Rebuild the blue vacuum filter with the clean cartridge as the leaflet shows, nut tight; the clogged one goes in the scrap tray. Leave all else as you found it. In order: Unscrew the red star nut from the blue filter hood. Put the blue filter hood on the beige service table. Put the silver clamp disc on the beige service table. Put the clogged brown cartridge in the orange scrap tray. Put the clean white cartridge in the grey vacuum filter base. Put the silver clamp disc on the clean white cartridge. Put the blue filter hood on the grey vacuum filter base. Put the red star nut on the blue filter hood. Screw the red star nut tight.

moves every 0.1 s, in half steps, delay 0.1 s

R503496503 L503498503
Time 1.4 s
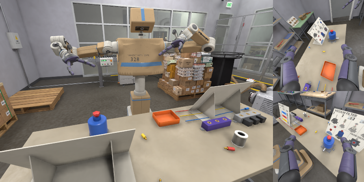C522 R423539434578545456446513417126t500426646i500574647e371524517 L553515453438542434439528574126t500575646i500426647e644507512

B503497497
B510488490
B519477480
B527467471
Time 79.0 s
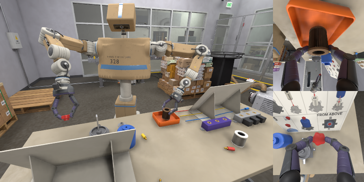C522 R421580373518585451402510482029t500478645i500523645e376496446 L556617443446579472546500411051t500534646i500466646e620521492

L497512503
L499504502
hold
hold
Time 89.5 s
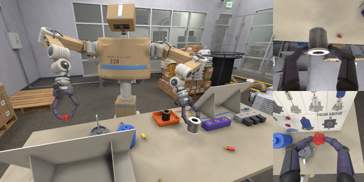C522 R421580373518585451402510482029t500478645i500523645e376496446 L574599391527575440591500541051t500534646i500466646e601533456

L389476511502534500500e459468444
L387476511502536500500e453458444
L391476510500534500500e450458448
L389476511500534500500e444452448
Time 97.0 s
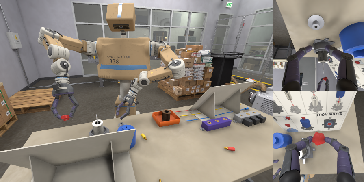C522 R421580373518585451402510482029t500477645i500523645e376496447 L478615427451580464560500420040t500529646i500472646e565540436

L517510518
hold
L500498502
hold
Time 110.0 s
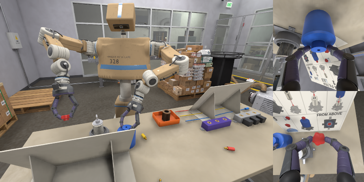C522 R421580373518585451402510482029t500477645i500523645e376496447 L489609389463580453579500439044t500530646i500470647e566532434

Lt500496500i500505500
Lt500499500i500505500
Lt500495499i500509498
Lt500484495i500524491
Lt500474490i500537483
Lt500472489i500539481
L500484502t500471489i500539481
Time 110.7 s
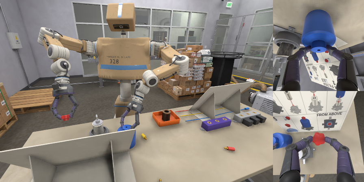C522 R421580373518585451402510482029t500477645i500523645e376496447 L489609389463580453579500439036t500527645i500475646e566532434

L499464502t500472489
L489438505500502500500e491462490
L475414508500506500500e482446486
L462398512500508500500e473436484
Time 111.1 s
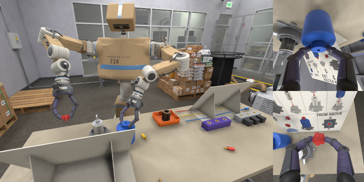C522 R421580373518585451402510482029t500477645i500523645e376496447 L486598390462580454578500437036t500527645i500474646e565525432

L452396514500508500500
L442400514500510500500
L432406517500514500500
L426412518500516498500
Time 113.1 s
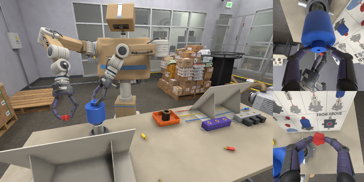C522 R420580373518585451402510482029t500477645i500523645e376496447 L447579398452580465559500419036t500527645i500474646e534512430

L503566503
L505552503
L505540503
L505534503
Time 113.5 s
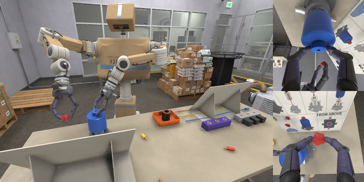C522 R420580373518585451402510482029t500477645i500523645e376496447 L447591398452580465559500419036t500527645i500474646e534521431

L503528503
L503522503
L503514503
L503504503
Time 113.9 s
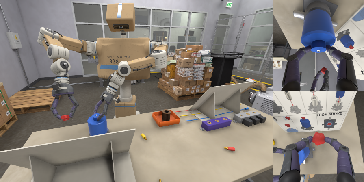C522 R420580373518585451402510482029t500477645i500523645e376496447 L447597398452580465559500419036t500527645i500474646e533524431

hold
hold
Rt500537479i500450467
hold
L505496503
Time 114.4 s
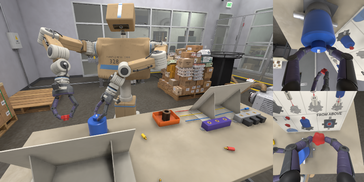C522 R420580373518585451402510482029t500477645i500523645e376496447 L447597398452580465559500419036t500527645i500474646e533524431

hold
hold
hold
Lt500486496i500522493
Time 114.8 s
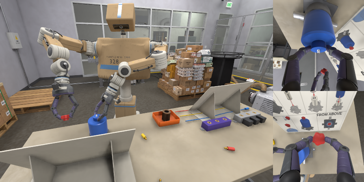C522 R420580373518585451402510482029t500478645i500523645e376496447 L447597398452580465559500419037t500527645i500474646e534524431

Lt500499500i500501500
Lt500502500i500498500
Lt500504500i500496500
Lt500510500i500489500
Lt500513500i500487500
Lt500509500i500490500
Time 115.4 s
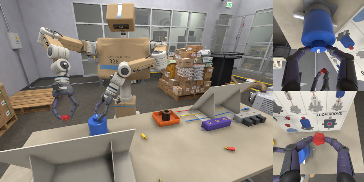C522 R420580373518585451402510482029t500478645i500523645e376496447 L447597398452580465559500419050t500534646i500467647e534524431

L502498501t500503500i500495500
Li500499500
hold
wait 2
R511498510503496503500 L508480506
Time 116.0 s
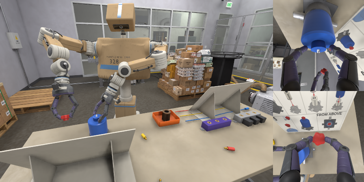C522 R420580373518585451402510482029t500478645i500523645e376496447 L447597398452580465559500419063t500540646i500460647e534524431

R519500518508488506500 L515460511
R531500527513480511500 L526448514
R540502535518476514500 L538446519e535460491
R545504538520474516500 L558456527502498500500e548466494
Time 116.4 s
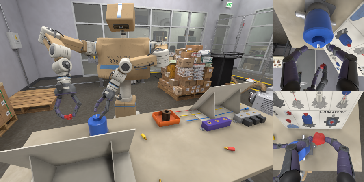C522 R425580377517589459404506472029t500478645i500523645e382494445 L451590400452580465559500419063t500540646i500460647e539518430

R547506540522472515500 L577468535501496498500
R547506540523472517500 L590476538501494498500
R546506542521472518500 L596480540503496497500
R547504542521472518500 L596480540503496497500
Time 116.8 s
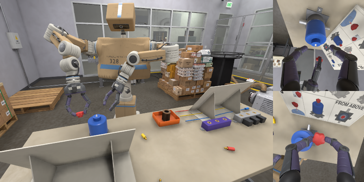C522 R434583385513596477411501454029t500478645i500523645e395491442 L467583407453581464561500421063t500540646i500460647e555514429

R547504540520472516500 L587480536501496498500
R543506539520472516500 L565484529501496498500
R538506536520474514500 L542490520
R530504530515480511500 L521494511
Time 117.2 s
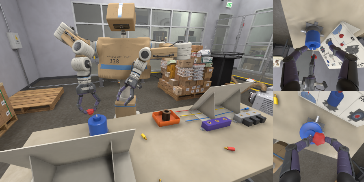C522 R444584394504600493423499436029t500478645i500523645e411492440 L483580413455581463563500423063t500540646i500460647e567512432

R520502522510486508500
R509500512
R501498506
R497496505500500500500
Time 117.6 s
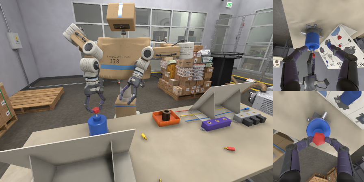C522 R448585397500600500429500430029t500478645i500523645e417492441 L485580414455582463563500423063t500540646i500460647e568512432

R497496503
hold
hold
hold
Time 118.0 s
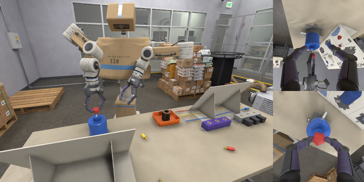C522 R447585397500600500429500430029t500478645i500523645e417492441 L485580414456582464563500423063t500540646i500460647e568511432

hold
R497498505 L497498503
R493500504 L495498503
hold
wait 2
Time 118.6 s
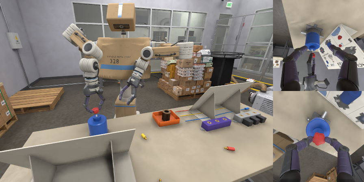C522 R447585397500600500429500430029t500478645i500523645e416492441 L484580414456582464563500423063t500540646i500460647e567512432

R500508508
R500518510
R500522508
R499520504500508500500
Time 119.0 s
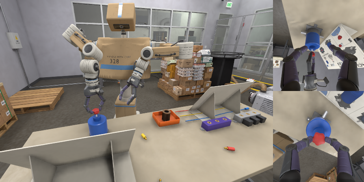C522 R447588398500600500429500430029t500478645i500523645e416494440 L485580414456582464563500423063t500540646i500460647e567512432

R499512502500546500500
R499502504500586500500
R499500504500606500500
R499500504500612500500
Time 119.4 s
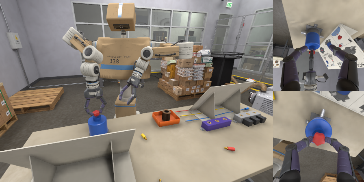C522 R447590398500600500407500464029t500478645i500523645e415498439 L485580414456582464563500423063t500540646i500460647e567512432

R499500504500614500500
R499500504500612500500
R500500506500610500500
R500500506500614500500e504512499
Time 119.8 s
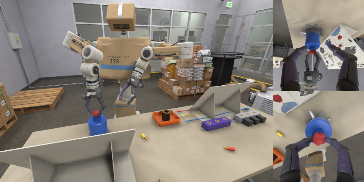C522 R447590398500600500410500544029t500478645i500523645e414503438 L485580414456582464563500423063t500540646i500460647e567512432

R500500506500614500500
R500500506500612500500e506502500
R500500506502610500500e506498500
R500500506502612500500e508504500
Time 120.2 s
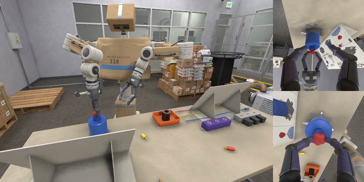C522 R447590398500600500470500596029t500478645i500523645e414503438 L484580414456582464563500423063t500540646i500460647e567512432

R500500506500612500500e504510499
R500500506500614500500e502504500
R501500506500612500500e506502500
R501500506500610500500e506504500 Le502494500
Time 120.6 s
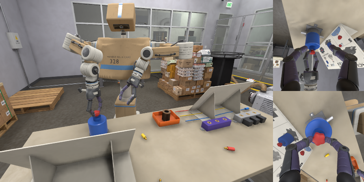C522 R447590398500600500549500587029t500478645i500523645e414503438 L484580414456582464563500423063t500540646i500460647e567512432

R501500506500612500500e504508499
R501500506500610500500e504508499
R501500506500612500500e508506500
R501500506500612500500e508504500
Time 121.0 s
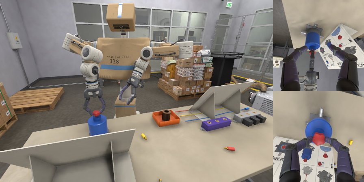C522 R447590398500600500597500524029t500478645i500523645e414503438 L484580414456582464563500423063t500540646i500460647e567511432

R501500506500612498500e502504500
R501500506500614498500e502506500
R501500504500614500500e508504500
R501500504500612500500e508504500
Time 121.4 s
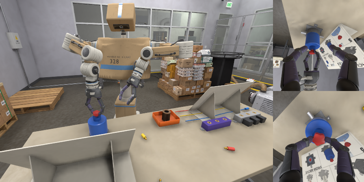C522 R447591398500600500584500446029t500478645i500523645e414503438 L484580414456582464563500423063t500540646i500460647e567511432

R501500504500612500500e506500500
R501500504500614498500
R501500504500612498500
R501500504500604500500e503518497
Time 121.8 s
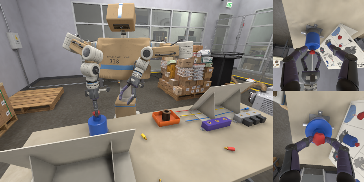C522 R447591398500600499519499402029t500478645i500523645e413505438 L484580414456582464563500423063t500540646i500460647e567511432

R501500504500568500500
R499500504500528500500
hold
hold
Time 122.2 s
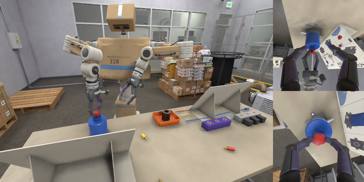C522 R447591398500600500478500402029t500478645i500523645e413506438 L484580414456582464563500423063t500540646i500460647e567511432

Rt500529487i500459479
Rt500510497i500484496
Rt500499500i500501500
Rt500497500i500502500
Rt500495500i500504500
Rt500492500i500506500
R499498504t500492501i500507501
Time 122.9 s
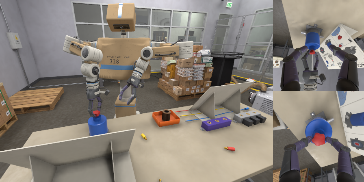C522 R447591398500600500478500402040t500472645i500528646e413506438 L485580414456582464563500423063t500540646i500460647e567511432

Rt500495501i500505501
hold
R497496503
R497494503500492500500
R497494503500456500500
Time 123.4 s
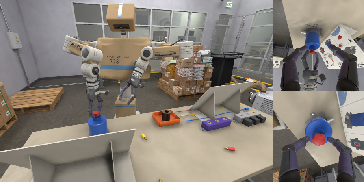C522 R447591398500600500479500402049t500467646i500533647e413506438 L485580414456582464563500423063t500540646i500460647e567511432

R499496504500418500500
R499498504500398500500
R499498504500392500500e509480504
R499498502500392500500
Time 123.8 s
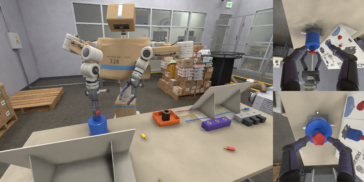C522 R447591398500600500537500407049t500467646i500533647e414502438 L485580414456582464563500423063t500540646i500460647e567511432

R499498504500394500500
R499498504500392500500
R497496505500392500500
R497496505500394500500
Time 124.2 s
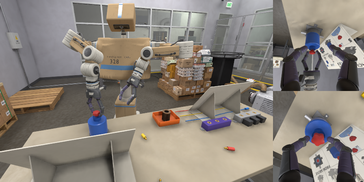C522 R447591398500600500592500461049t500467646i500533647e415498439 L485580414456582464563500423063t500540646i500460647e567511432

R499496502500394498500e506498500
R499498502500394500500e504506499
R499498502500394500500e506508499
R499498504500394500500e506508499
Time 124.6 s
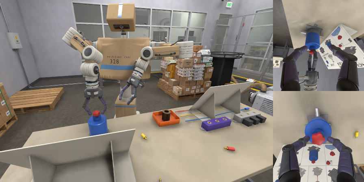C522 R447591398500600500593500537049t500467646i500533647e415497439 L485580414456582464563500423063t500540646i500460647e567511432

R499498504500392500500
R497498505500394500500e506502500
R497496505500396500500e504506499
R499496502500394500500e504508499
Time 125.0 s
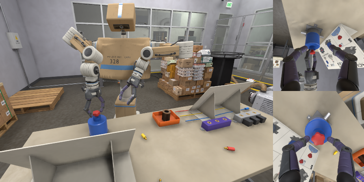C522 R447591398500600500540500592049t500467646i500533647e416497439 L485580414456582464563500423063t500540646i500460647e567511432

R499498502500392500500e506508499
R499498504500392500500e506508499
R499498504500394500500
R499498504500392500500e506502500
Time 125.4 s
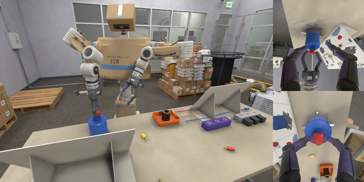C522 R447591398500600501463499593049t500467646i500533647e416497439 L485580414456582464563500423063t500540646i500460647e567511432

R499496502500392500500e502506500
R499498502500394498500e502504500
R499498502500392498500e502504500
R497496505500392500500e502504500
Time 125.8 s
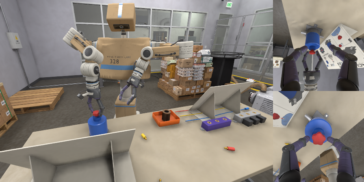C522 R447591398500600501408500539049t500467646i500533647e416497439 L485580414456582464563500423063t500540646i500460647e567511432

R499496504498394500500
R499498504500394500500e504500501
R499498504500392500500
R497498503500394500500
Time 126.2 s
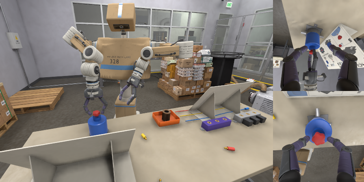C522 R447591398500600500407500463049t500467646i500533647e416496440 L485580414456582464563500423063t500540646i500460647e567511432

R499496502500400500500
R499496504500438498500
R499498504
hold
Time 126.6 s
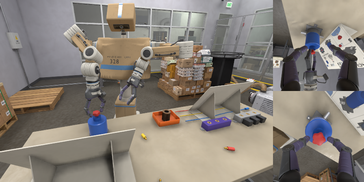C522 R447590398500600500442500418049t500467646i500533647e417493441 L485580414456582464563500423063t500540646i500460647e567511432

hold
R499498502500500500500t500505500i500495500
hold
Rt500505500i500494500
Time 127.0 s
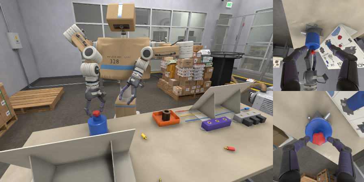C522 R447591398500600500443500418043t500470646i500530647e417493441 L485580414456582464563500423063t500540646i500460647e567511432

Rt500505500i500494500
Rt500505500i500494500
Rt500505500i500494500
Rt500505500i500499500
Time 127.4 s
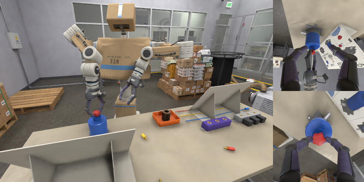C522 R447591398500600500442500418034t500475646i500525647e417493441 L485580414456582464563500423063t500540646i500460647e567511432

Rt500514495i500478492
Rt500528487i500459478
Rt500538478i500446462
R497496503500508500500t500536479i500447464
R499496502500546500500t500537479i500447464
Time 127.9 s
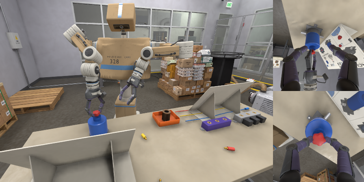C522 R447591398500600500441500419029t500478645i500524646e417494440 L485580414456582464563500423063t500540646i500460647e567511432

R499496502500588500500
R497496503500608500500
R497496503500612500500
R497496505500614500500
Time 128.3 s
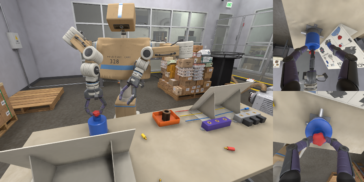C522 R447591398500600500402500478029t500478645i500524646e416498439 L485580414456582464563500423063t500540646i500460647e567511432

R497496505500612500500
R497496505500612500500
R497496505500614502500
R498496507500614502500
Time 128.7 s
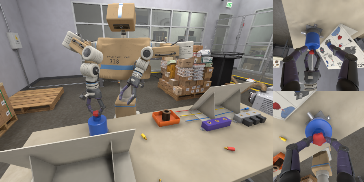C522 R447591398500600500418500557029t500478645i500524646e414502438 L485580414456582464563500423063t500540646i500460647e567511432

R498496507500614500500e504510499
R498496507500612500500e506502500
R500496506500612500500e506500500
R500496506500614500500e508504500
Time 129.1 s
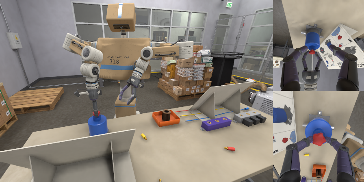C522 R447591398500600500487500599029t500478645i500523646e414504438 L485580414456582464563500423063t500540646i500460647e567511432

R500496506500610500500e508504500
R500496506500614500500e506500500
R501496506500612500500e506500500
R501496506500612500500e502502500
